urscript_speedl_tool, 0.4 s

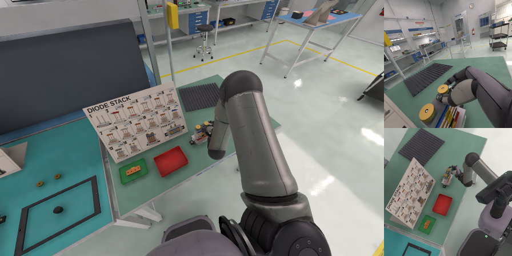R 77 547 453, -54 42 73, 80 -2 60, 12, tips 13 22 105, 12 56 106, 6 37 63, -9 33 56. Base. Head -18 52. Camera 672, 0 79 61, 100 0 0

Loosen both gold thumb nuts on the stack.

speedl(in_tool([0.000, 0.000, 0.000, 0.00, 0.00, 0.00]), a=5)
rq_move(255)
set_thumb([0.020, 0.110, -0.081])
set_index([0.028, -0.105, -0.088])
set_middle([0.000, 0.000, -0.008])
set_ring([0.000, 0.000, -0.008])
set_base([0.000, 0.000, 0.000])
set_head([0.00, 0.00])
